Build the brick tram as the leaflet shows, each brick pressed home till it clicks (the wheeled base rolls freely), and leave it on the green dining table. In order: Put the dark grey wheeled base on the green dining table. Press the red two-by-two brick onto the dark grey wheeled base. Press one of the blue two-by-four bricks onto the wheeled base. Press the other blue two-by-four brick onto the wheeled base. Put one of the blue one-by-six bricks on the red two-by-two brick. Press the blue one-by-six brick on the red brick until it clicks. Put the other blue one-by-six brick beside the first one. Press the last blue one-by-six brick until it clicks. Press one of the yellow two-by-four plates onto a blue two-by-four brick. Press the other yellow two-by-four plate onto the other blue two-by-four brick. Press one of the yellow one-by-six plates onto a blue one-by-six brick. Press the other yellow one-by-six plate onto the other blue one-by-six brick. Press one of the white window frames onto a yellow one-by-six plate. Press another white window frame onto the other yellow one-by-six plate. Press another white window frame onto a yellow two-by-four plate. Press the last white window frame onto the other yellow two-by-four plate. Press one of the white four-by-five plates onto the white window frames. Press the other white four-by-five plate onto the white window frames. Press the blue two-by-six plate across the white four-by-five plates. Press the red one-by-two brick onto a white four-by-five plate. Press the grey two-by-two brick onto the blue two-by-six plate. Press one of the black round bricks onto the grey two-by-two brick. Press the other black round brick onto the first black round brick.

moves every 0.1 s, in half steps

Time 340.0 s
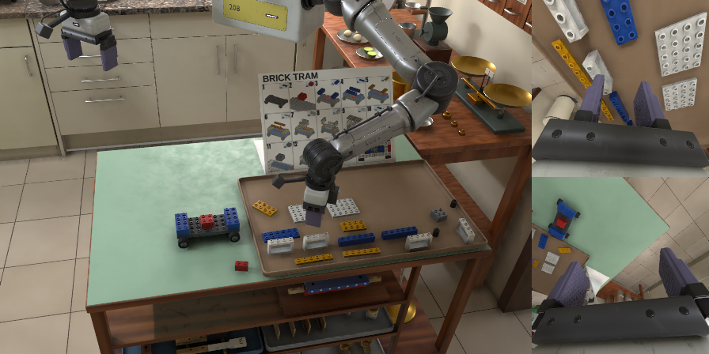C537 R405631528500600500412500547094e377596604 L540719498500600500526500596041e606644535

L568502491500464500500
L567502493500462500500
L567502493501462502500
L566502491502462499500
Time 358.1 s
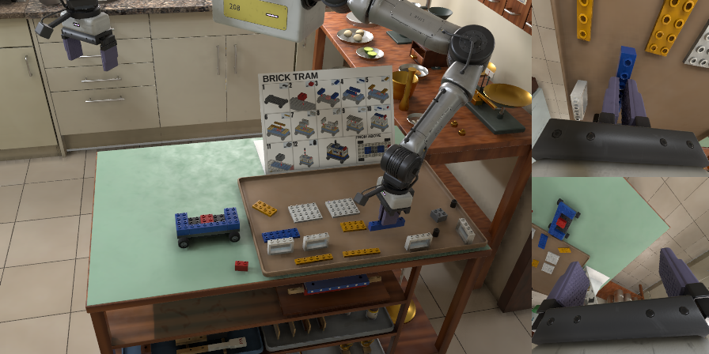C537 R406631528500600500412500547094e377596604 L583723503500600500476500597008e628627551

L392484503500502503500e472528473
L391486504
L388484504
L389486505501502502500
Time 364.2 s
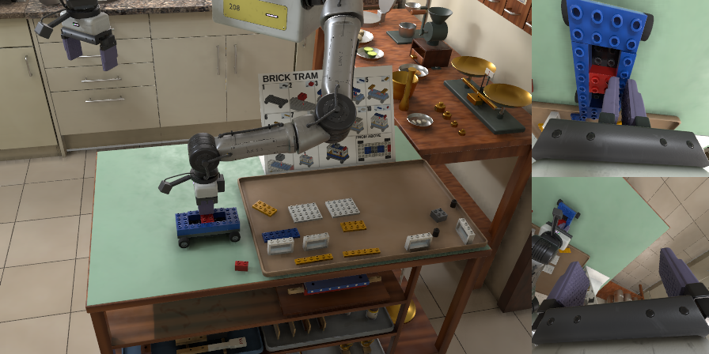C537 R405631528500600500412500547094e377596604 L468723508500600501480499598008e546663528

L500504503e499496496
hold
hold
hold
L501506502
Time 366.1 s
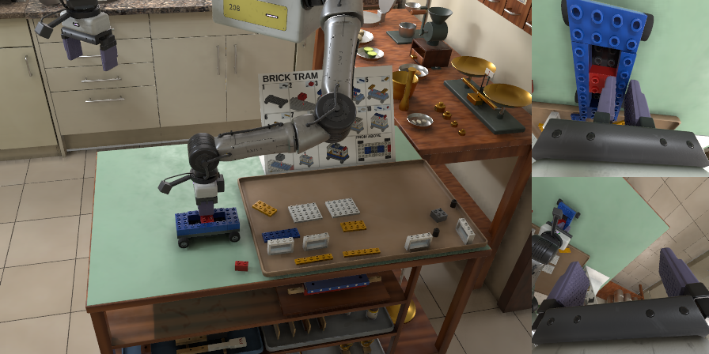C537 R405631528500600500412500547094e377596604 L468723507500600501480499598015e546663527

L501496502
L501492502
L501492504499498498500
L498494511
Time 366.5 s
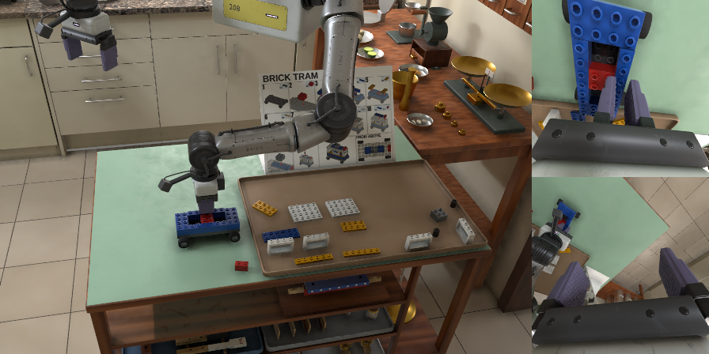C537 R405631528500600500412500547094e377596604 L468722508500600500479500598015e547662527

L496498515500500500500
L498504514
L502512509
L503518508
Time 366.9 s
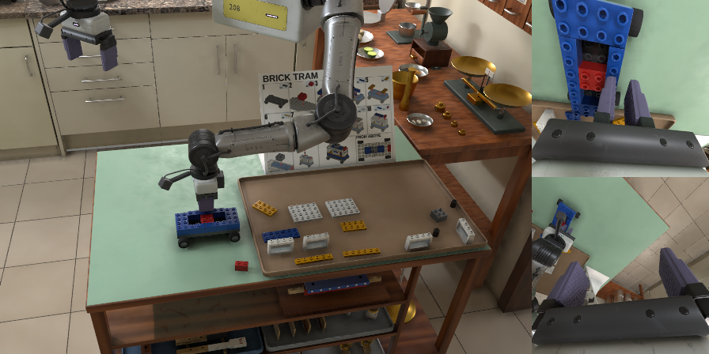C537 R405631528500600500412500547094e377596604 L468723511500600500479500598015e547663528

L504516505
L505518506
L506520508
L506522508
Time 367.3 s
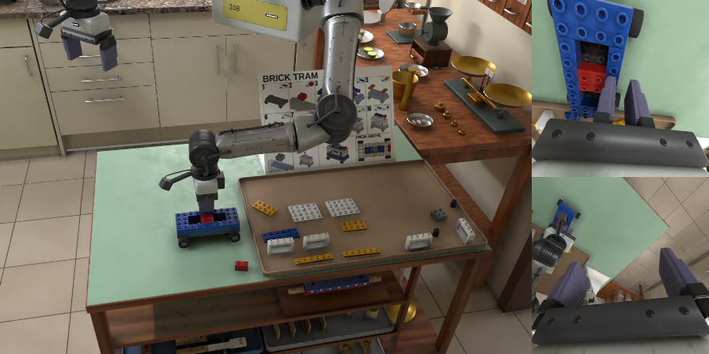C537 R405631528500600500412500547094e377596604 L468723511500600499479501598016e547664528

L506520508
hold
L504514505
L500508503
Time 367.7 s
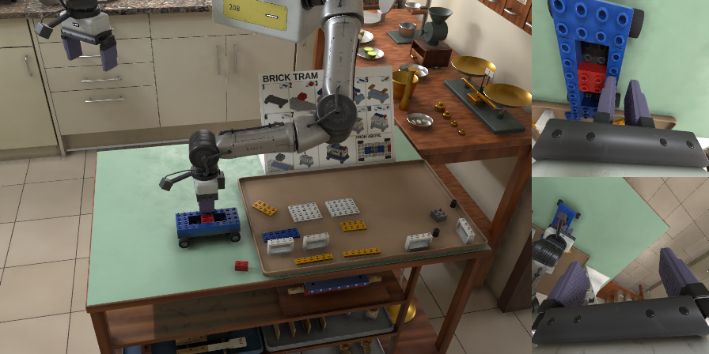C537 R405631528500600500412500547094e377596604 L468724511500600499479501598016e547664528

L498504501
L497500500
hold
hold
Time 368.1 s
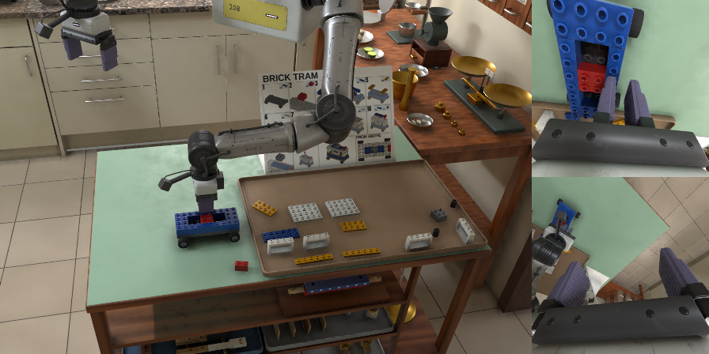C537 R405631528500600500412500547094e377596604 L468723511500600500479500598015e546664528

hold
hold
L507482502500504500526
L514466505500510500500
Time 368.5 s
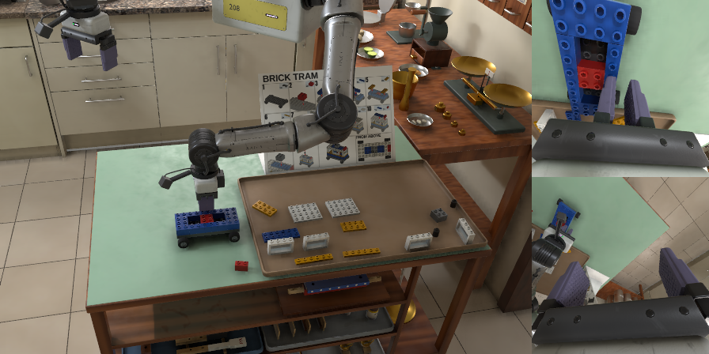C537 R405631528500600500412500547094e377596604 L469721511500600500482500598015e547663528

L532466509500520500500
L548478517500530500500
L558490521500536500500
L560496523500536500500
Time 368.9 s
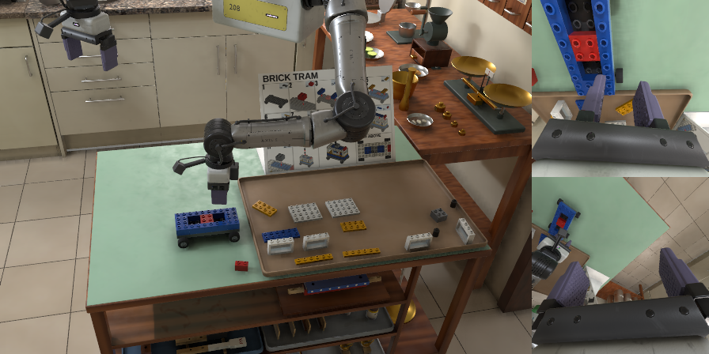C537 R406631528500600500412500547094e377596604 L479717515500600500504500600042e557660526

L558498521502536499500
L557498520502538499500
L557498520500538500500
L558498521500536500500
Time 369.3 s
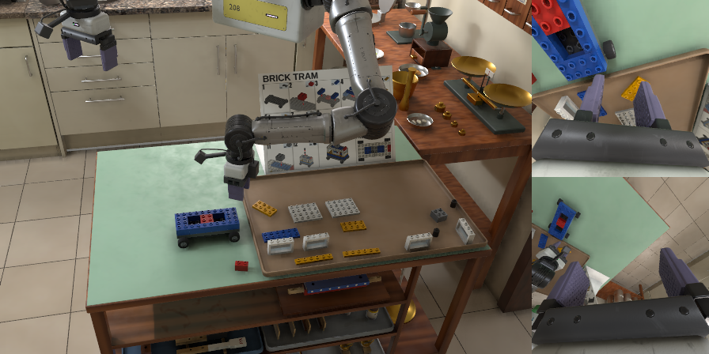C537 R405631528500600500412500547094e377596604 L491716519500600500531500595042e570658526

L558498521500536500500
L558502521500536500500
L557508520500536500500
L553516520502534499500
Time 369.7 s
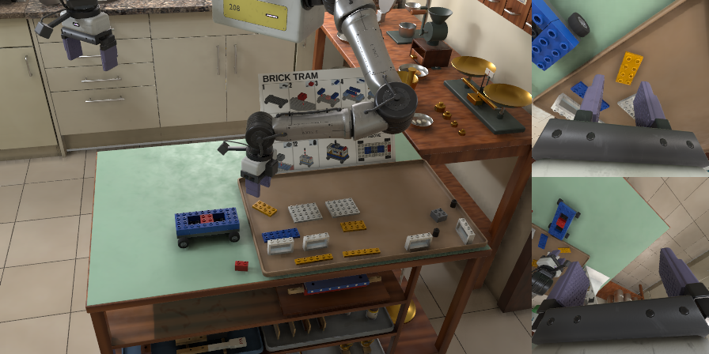C537 R405631528500600500412500547094e377596604 L503717523500600500555500584042e582654527

L535526514502524499500
L516530505500512500500e510498503
L506520501
hold
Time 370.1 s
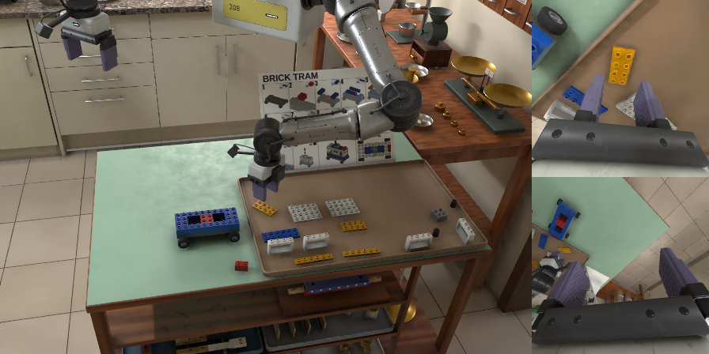C537 R405631528500600500412500547094e377596604 L507722525500600500562500579042e586654528

L500500500
hold
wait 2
L498514501
L498530501
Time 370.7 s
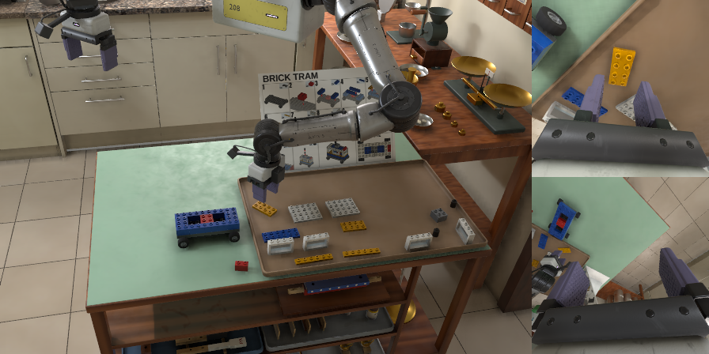C537 R406631528500600500412500547094e377596604 L507724525500600500562500579042e585654529

L498540501
L500540500
L502536499
L500528500
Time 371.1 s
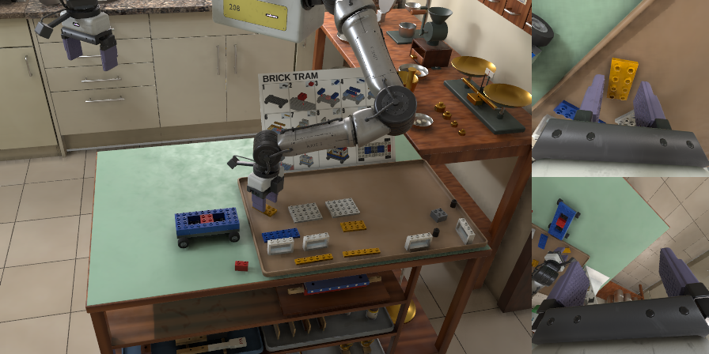C537 R405631528500600500412500547094e377596604 L507732525500600500562500579042e584658530

L500520500
L500512500
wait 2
L500500500
hold
L500500500500500500460
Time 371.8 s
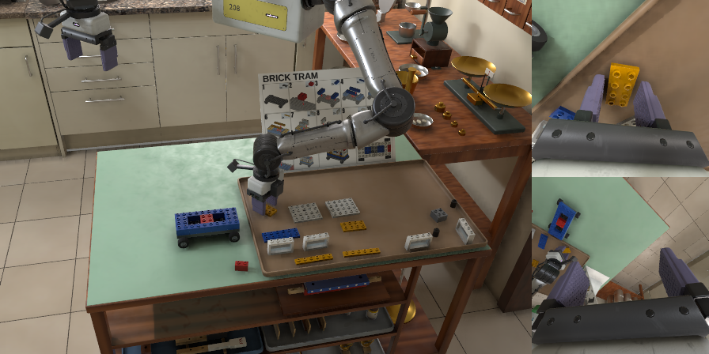C537 R405631528500600500412500547094e377596604 L507734525500600500562500579042e583659531

hold
hold
hold
hold
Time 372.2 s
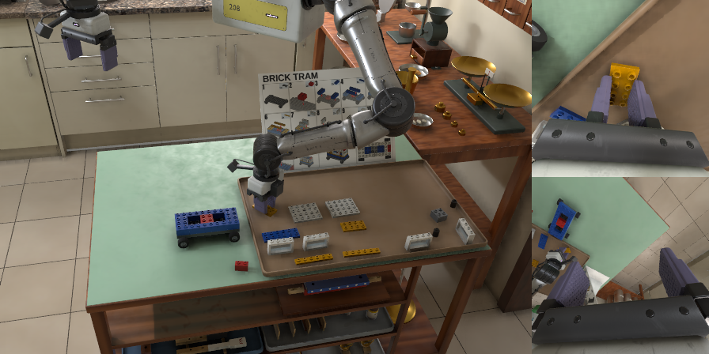C537 R405631528500600500412500547094e377596604 L507734525500600500562500579025e583659531

hold
L500496500
L500478500
L499458498500502500500
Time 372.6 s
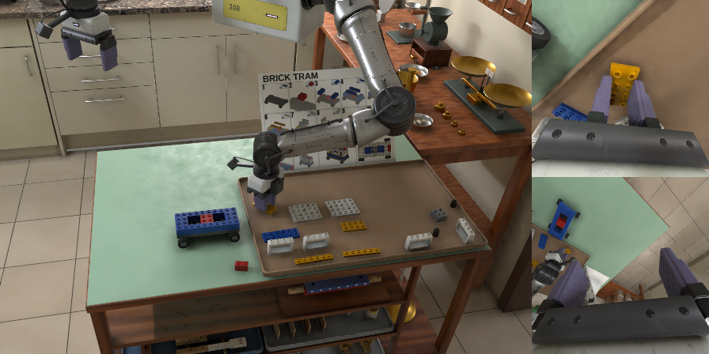C537 R405631528500600500412500547094e377596604 L507731525500600500562500579024e584658530

L495440494500508500500
L489432488500518500500
L477440480500528500500
L468456471502534499500
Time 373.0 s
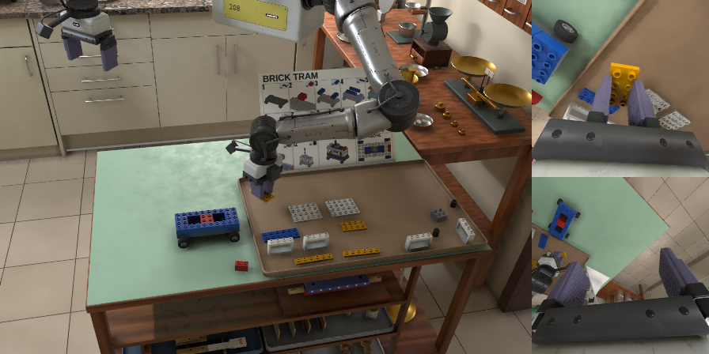C537 R406631528500600500412500547094e377596604 L504718522500600500573500568024e583653527

L461472464502538499500
L456484461500540500500
L454494459498538501500
L453498458498538501500
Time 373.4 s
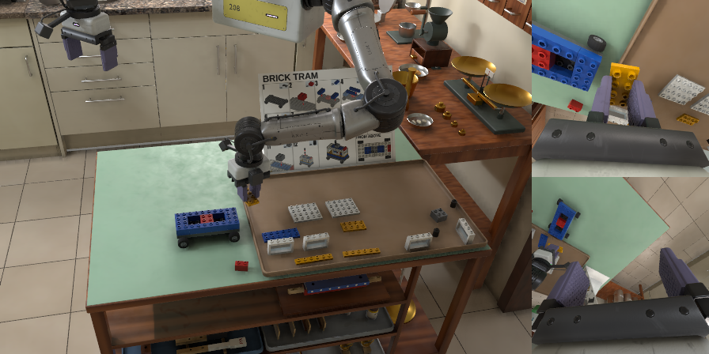C537 R405631528500600500412500547094e377596604 L494715513500600500589500545024e575650523

L453502458500538500500
L454506459500536500500
L466516468498528501500
L480524480498518501500
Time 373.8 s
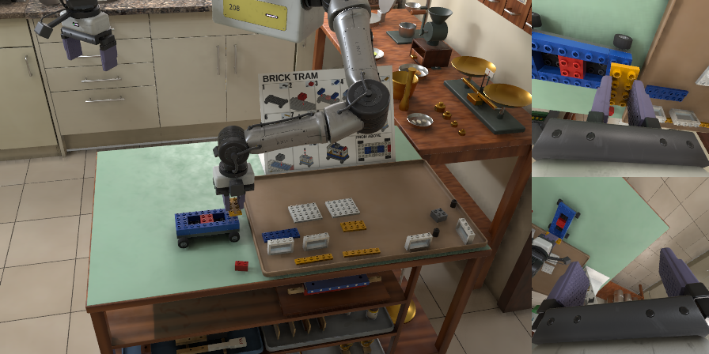C537 R405631528500600500412500547094e377596604 L486717505500600500597500522024e564650521

L492524493
L497516500500504500500
L500508500
L502504499
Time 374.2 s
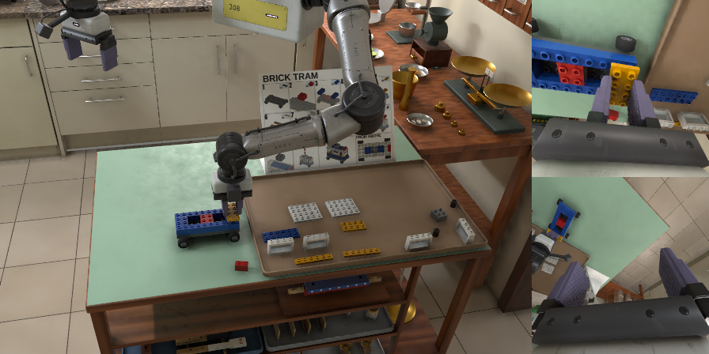C537 R405631528500600500412500547094e377596604 L485721505500600500598500520024e562652521

hold
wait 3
L497500500
L497502500
L498504501
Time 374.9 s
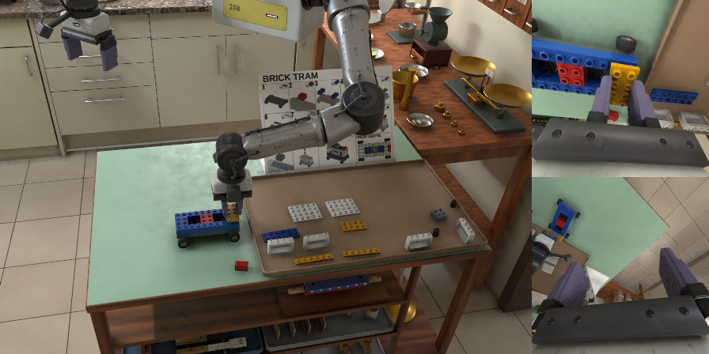C537 R405631528500600500412500547094e377596604 L485721505500600500598500520024e562652521

L500506500
hold
L500504500
L501504502
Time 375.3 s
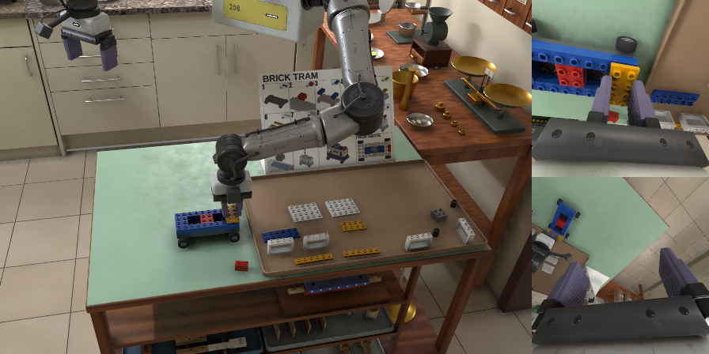C537 R405631528500600500412500547094e377596604 L485722505500600500598500520024e562652522

L501504502
hold
hold
L502512503
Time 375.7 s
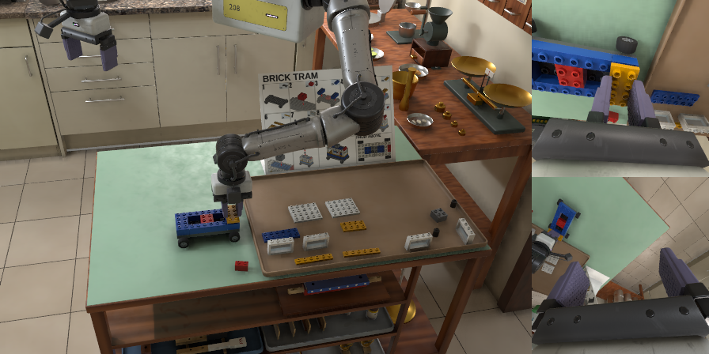C537 R405631528500600500412500547094e377596604 L485722505500600500598500520024e562652522

L505520506
L506524508
L507526510
L508528511
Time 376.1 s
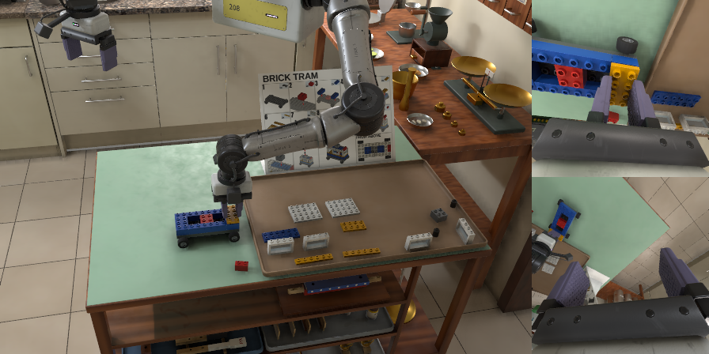C537 R405631528500600500412500547094e377596604 L485723505499600499598501520024e562653522

L508526511
hold
hold
L503518508
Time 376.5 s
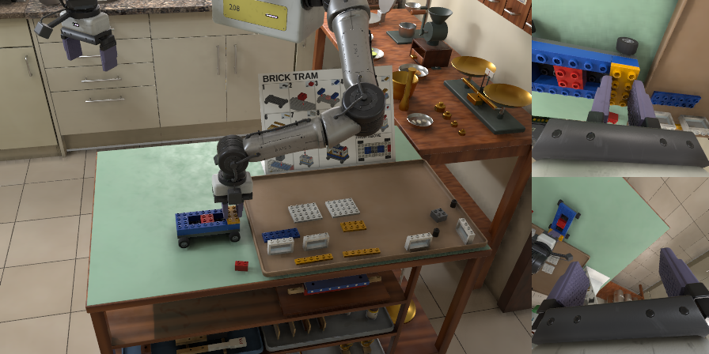C537 R405631528500600500412500547094e377596604 L485723505499600499598501520024e562653522

L501510504
L500506503
L500502500
hold
